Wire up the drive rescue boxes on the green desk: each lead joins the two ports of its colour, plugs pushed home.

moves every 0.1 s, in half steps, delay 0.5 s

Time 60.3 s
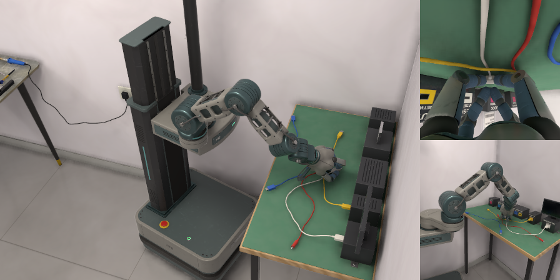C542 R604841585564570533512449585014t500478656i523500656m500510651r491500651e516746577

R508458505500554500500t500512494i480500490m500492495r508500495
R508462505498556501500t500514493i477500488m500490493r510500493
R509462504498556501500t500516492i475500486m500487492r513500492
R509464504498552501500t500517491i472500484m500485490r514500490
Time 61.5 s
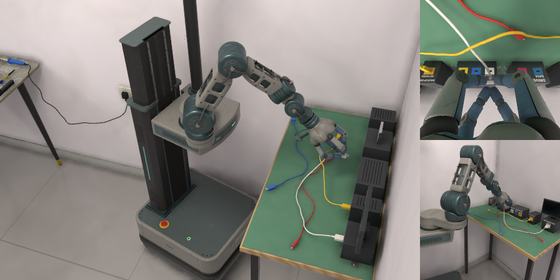C542 R607819584568570476570449549013t500478656i523500656m500510651r491500651e509727604

hold
hold
R505512497
R511526495
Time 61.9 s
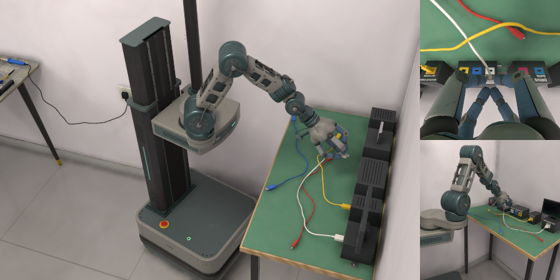C542 R607820584567570475571449549016t500477657i524500657m500512653r489500653e509727604

R521542492
R527550491
R528546488t500508496i485501493m500497498r503500498
R527534491t500510496i482501492m500494497r506500497
R523516491t500512494i479501489m500492495r508500495
R519506493t500507497i487501494m500499499r501500499
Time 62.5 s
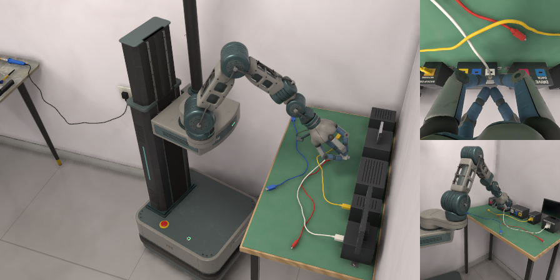C542 R609823584567570475571450550016t500477657i524500657m500512652r489500652e514730604

R516502495i487501494
R514500496i487501494m500499500
R511500496r501500500
R507498496
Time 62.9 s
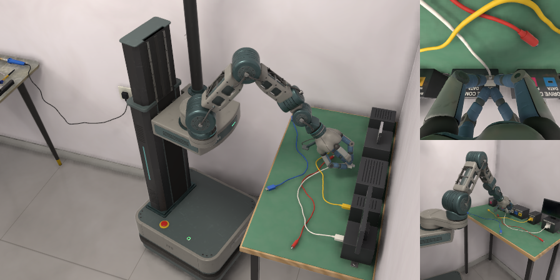C542 R614832581567570475571450549015t500478656i524500657m500512652r490500652e521734603

Rt500509496i484501493m500496498r504500498
Rt500511495i481501491m500493496r507500496
R505500497t500513494i478501489m500490494r510500494
Rt500515493i475501487m500488493r511500493
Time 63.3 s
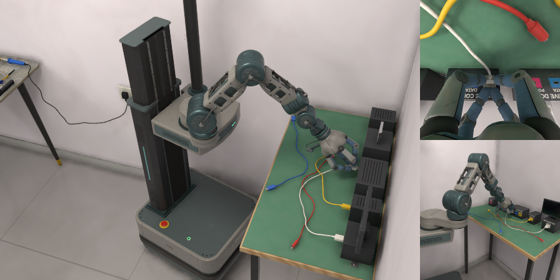C542 R618833580567570475571450549016t500477656i524500657m500512652r489500652e524736603

R504500500501500497500t500516492i473501484m500486491r513500491
Rt500517492i472501484m500486491r514500491
R503500498i472501484m500486491
R505500497499500498500t500522488i466501478m500480486r520500486
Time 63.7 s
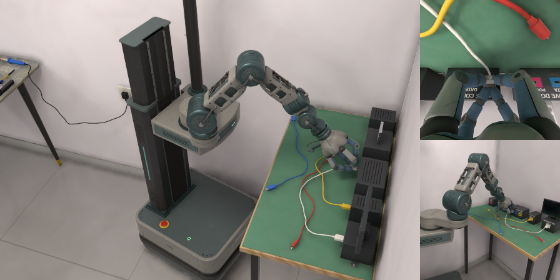C542 R618832580567570475571450549014t500478656i523500657m500511652r490500652e524736602

R510500497498500497500i464501476m500478484r521500484
R514498496t500523487i464501476
R516498495499500494500t500522488
R517498494498500492500
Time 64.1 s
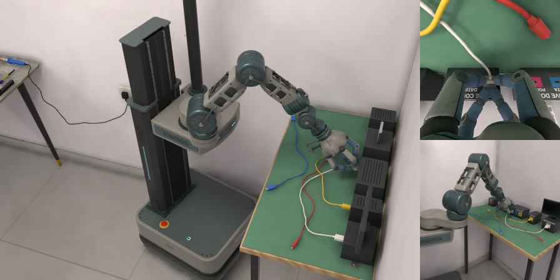C542 R618832580567570476571449549013t500478656i523500656m500510651r491500651e524736602

R517498494498500492500
R517498494e501514497
Rt500523487i465500477e501512497
hold
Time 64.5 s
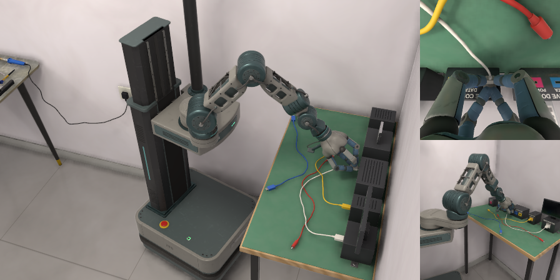C542 R619832580568569475570449550012t500479656i523500656m500509651r492500651e525737602

hold
hold
R510498497
R504498500
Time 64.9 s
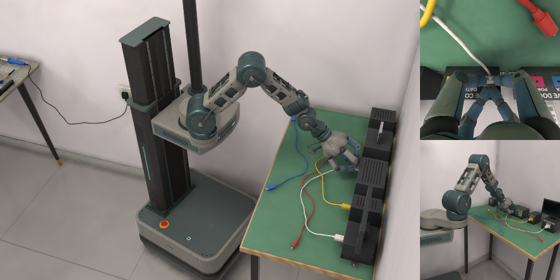C542 R620833579569567475569448550012t500479656i522500656m500509651r492500651e525738602

R498498501
R495498503
R495498503
R495498503499500498500
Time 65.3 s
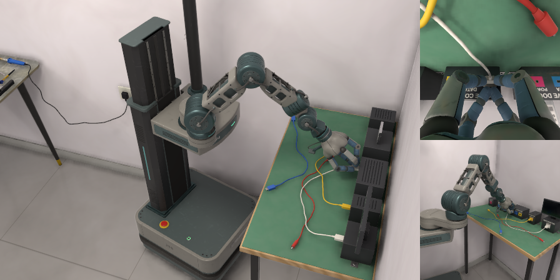C542 R620833579570567475569448550012t500479655i523500656m500509651r492500651e524738602

hold
hold
R500498500
R503498501
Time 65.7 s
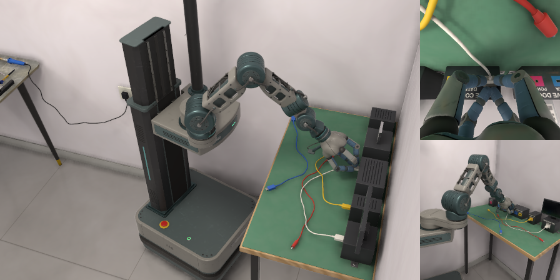C542 R619833579571566474568447550012t500479656i523500656m500509651r492500651e524738602

R503498501t500521489i467500480m500481487r518500487
Rt500522488i466500478m500480485r519500486
Rt500523487i464500477m500478484r521500485
hold
hold
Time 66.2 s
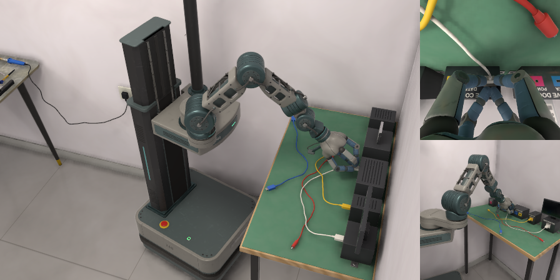C542 R619833579571565474568446550012t500479656i523500656m500509651r492500651e524738602

Rt500492500i506500499
Rt500489500
Rt500487499i506500499
Rt500492500i507500499
Rt500501501i503500501
Rt500505502i500500502
Rt500505502i497500502
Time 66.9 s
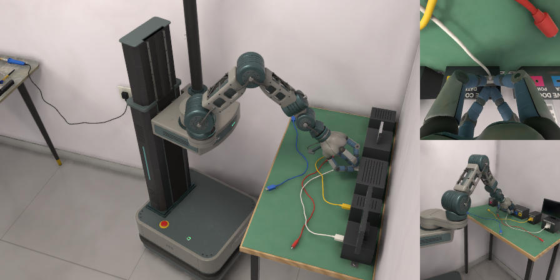C542 R620832579571566474568447551015t500475655i525500656m500509651r492500651e524738603

Rt500503501
hold
hold
hold
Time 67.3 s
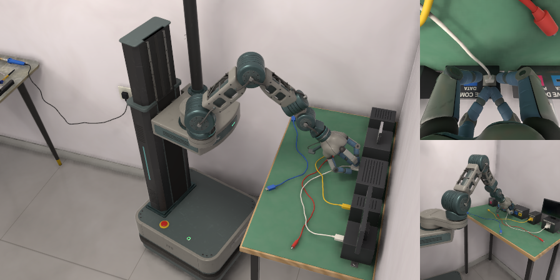C542 R620832580571566474568447551024t500466655i531500655m500509651r492500651e524738603

R494492501500498500500t500501500i499500500m500514506r484500506
R489482504500494500500t500504498i493500498m500510504r489500504
R483472515500486500500t500501500i499500500m500514505r485500506
R482466525501476502500t500504499i494500498m500502500r497500501
R485470537501464502500t500507497i489500495m500492496r508500496
R491476547501454502500t500513494i481500490m500482490r518500490
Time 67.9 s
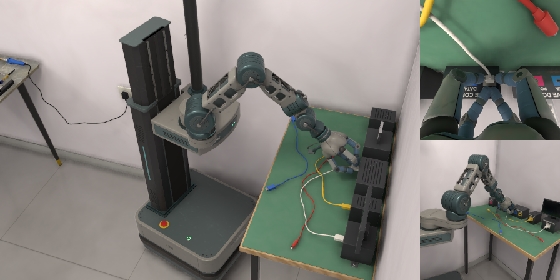C542 R620832580571566474568447551019t500472657i528500657m500510651r492500651e523737602

R495484557501446502500t500509496i486500493m500486493r514500493
R499488564501442502500t500494504i510500506m500513506r487500506
R500494566501440502500
R500498566501440502500i512500506
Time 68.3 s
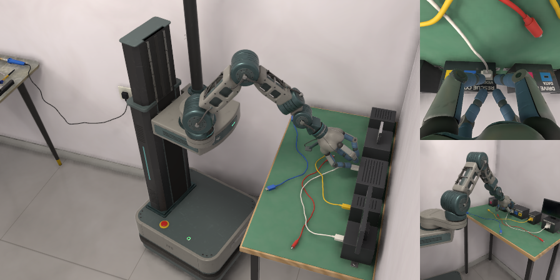C542 R616826584573566484561447559026t500475656i523500656m500520655r480500656e516733600

R500502566501440502500
R501502567499438503500
R501506567499438503500
R502510564501440502500
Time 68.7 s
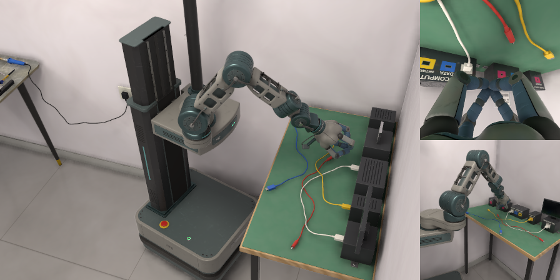C542 R615823597573567512535448578017t500480655i517500654m500516654r484500654e514733595

R500516561500444500500
R499520557500448500500
R501516544500460500500
R501510529500472500500
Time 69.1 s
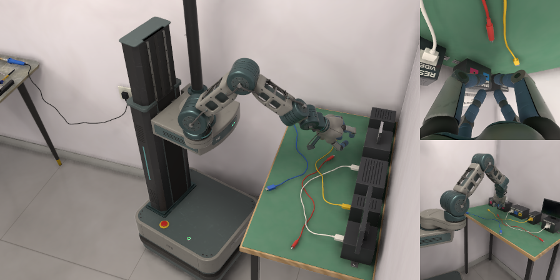C542 R615823610562568538504448586030t500475657i525500657m500525657r475500657e518737591

R499504514500486500500
R499502505
hold
hold
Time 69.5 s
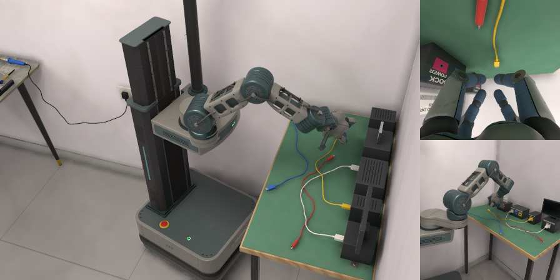C542 R614826624541569559470449580031t500475657i525500657m500525657r475500658e530745589

hold
hold
hold
R502508503500502500500
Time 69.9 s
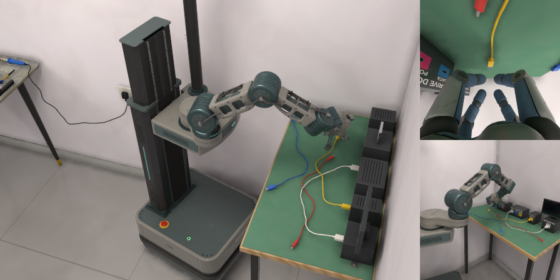C542 R614828628533569564459449576031t500475657i525500657m500525657r475500658e535749589

R502518508500506500500
R503530512498510501500
R504536514498512501500
R503536512500510500500
R502534511500508500500
R502528508e503516505
R501522506
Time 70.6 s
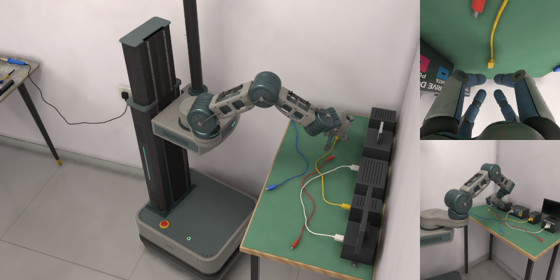C542 R615830629535569563462449577031t500475657i525500657m500525657r475500658e535749590

R501514502
R501508502
R501504502
hold
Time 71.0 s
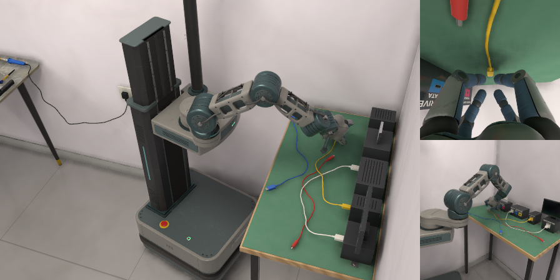C542 R615838632539570561467449580031t500475657i525500657m500525657r475500658e536752592

hold
hold
hold
R500502500t500505500i495500500m500495500r505500500
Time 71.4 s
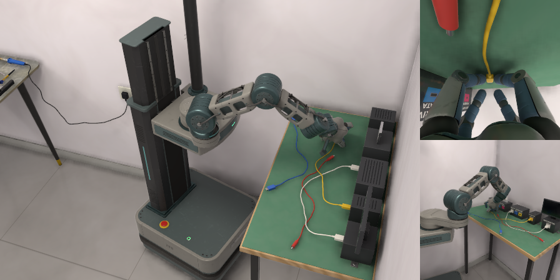C542 R615841632539570560467449580031t500475657i525500657m500525657r475500658e537753592

R502504499
R500506500t500505500i495500500m500495500r505500500
R500506500t500499500i501500500m500495500r505500500
R500506500t500504498i495500498m500495498r505500498
Rt500509496i487500494m500489494r511500494
Rt500514494i479500490m500483490r517500490
Rt500514493i479500489m500485491r515500491
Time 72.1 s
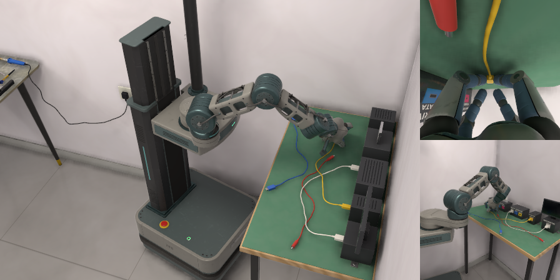C542 R616841632539570560467449580025t500478658i522500658m500522658r478500658e537753592

R500504500m500490494r510500494
hold
hold
R500492500500502500500t500517491i474500485m500485490r515500490
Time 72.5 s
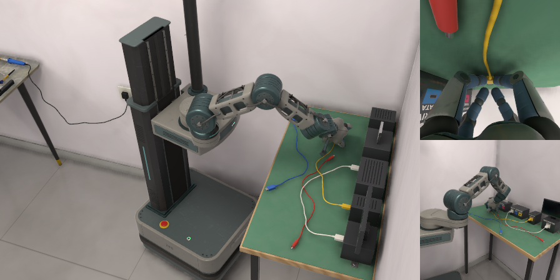C542 R616841632539570560467449580017t500479657i521500657m500515656r485500656e537753592

R499480498500504500500t500518490i473500484m500484489r516500489
R498458492500512500500t500516492i475500486m500487492r513500492
R495442480500522500500t500510495i484500492m500495497r505500497
R490432464500534500500t500508496i486500493m500497498r503500498
R486436446500544500500t500507497i487500494m500498499r502500499
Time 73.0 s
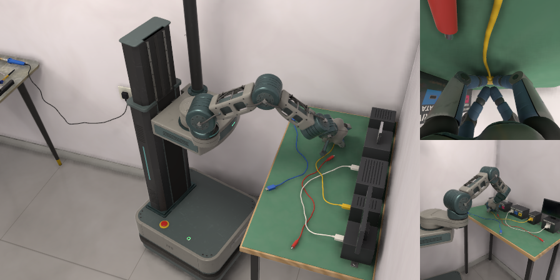C542 R616841632539570560468449580010t500481657i520500657m500510652r491500652e537753592

R481450425500550500500t500510495i484500492m500495497r505500497
R477468411500552500500t500512494i481500490m500492495r509500495
R475482401500554500500t500514493i478500488m500489493r511500493
R474490399500554500500t500516492i475500486m500487492r513500492
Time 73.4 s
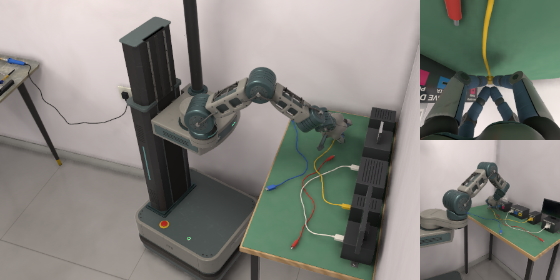C542 R615830628548570553480449584011t500480657i520500657m500510652r490500652e528744593

R475494396498554501500t500517491i473500484m500484490r515500490
R475494396498554501500t500518491i472500483m500484490r516500490
R474494394500556500500m500484490
R474494394500556500500
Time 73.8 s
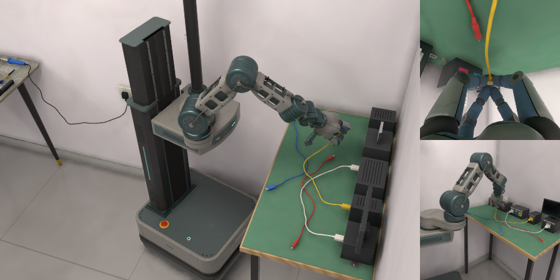C542 R611822609565569532513449585011t500480656i520500657m500510652r490500652e513734593

R475496401498552501500e483496506
R478496410498548501500
R484496430498538501500
R489496451500526500500
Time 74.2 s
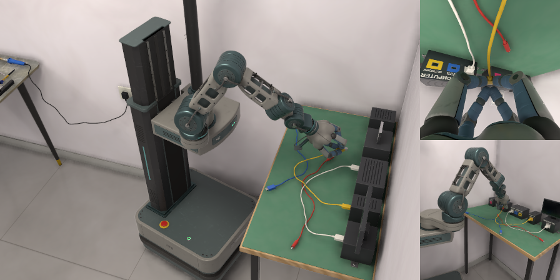C542 R605821586572569504545449573010t500481656i520500657m500509652r491500652e504729594

R494498475500514500500
R499500491t500512494i479500489m500491495r509500495
Rt500507498i487500494m500499500r501500500
Rt500507497r502500499
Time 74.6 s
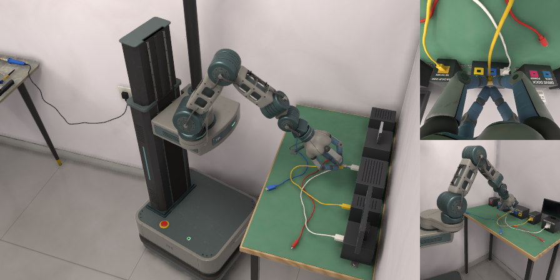C542 R601820568570569481566449555010t500481656i520500657m500509652r491500652e502729595

hold
Rm500497498
hold
hold
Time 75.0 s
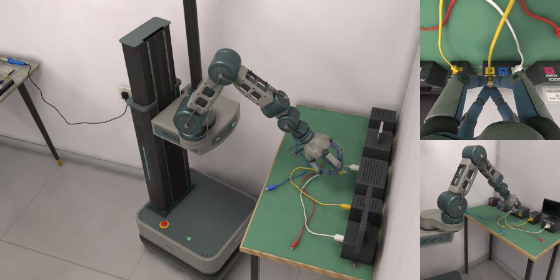C542 R600820563568569475570449549010t500481656i520500657m500510652r491500652e502728595

R503512498
R510526497
R517542494500502500500
R521550492
R523546491
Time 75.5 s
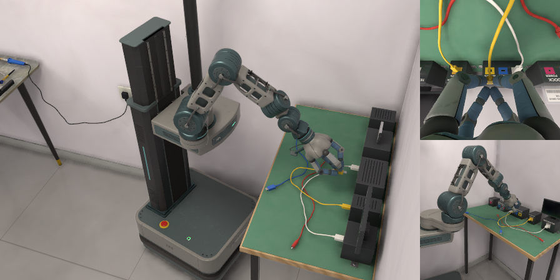C542 R600820563568569475570449549012t500480657i520500657m500511653r490500653e502728595

R523532491t500509496i485500493m500495498r505500498
R521518492t500508496i486500493m500497498r503500498
R519506493
R516500495
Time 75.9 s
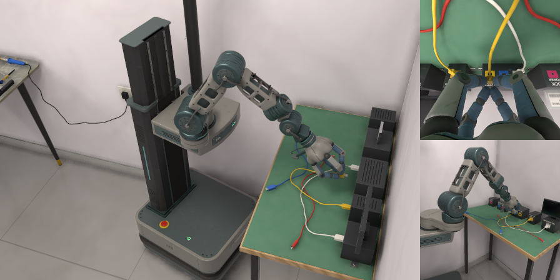C542 R602826562567570475571449549012t500480657i520500657m500511653r490500653e509732593

R514500496
R510500497
R507500496
hold
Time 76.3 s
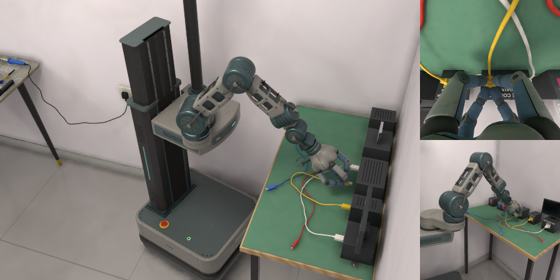C542 R607833560567570475571449549012t500480657i520500657m500511653r490500653e515736591

hold
hold
R506500499499500498500t500510495i483500491m500493496r507500496
R510500497498500497500t500511495i482500491
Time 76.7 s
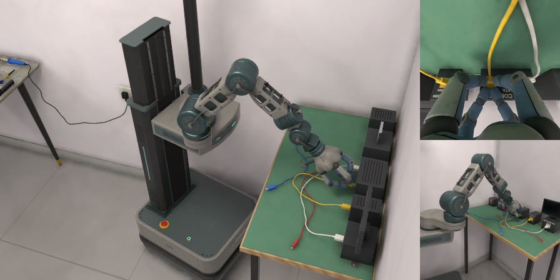C542 R610832559567570475571449549012t500480657i520500657m500511653r489500653e516737591

R513500494498500497500m500493496r507500496
R516498495497500495500t500513494i478500488m500489494r511500494
R517498494499500494500t500516492i474500485m500486491r514500491
R515498493499500494500t500518490i471500482m500483489r517500488
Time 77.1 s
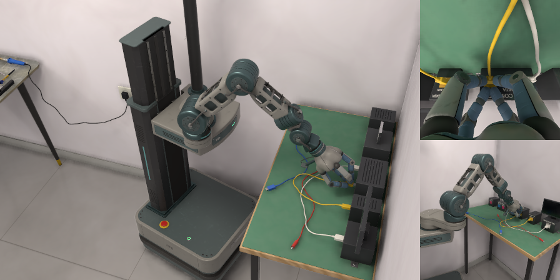C542 R610832559567569475571449549012t500480657i520500657m500511653r490500653e517737591

R516498492t500521489i468500479m500480486r520500486
Rt500523487i465500476m500477483r523500483
Rt500524486i464500475m500476482r524500482
hold
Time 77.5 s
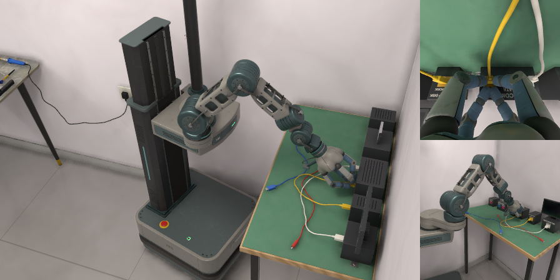C542 R612833559569568474570448550011t500480657i520500657m500510652r490500652e518738591

hold
R510496497
R503496498
R498496501
R495496503
R495498503
hold
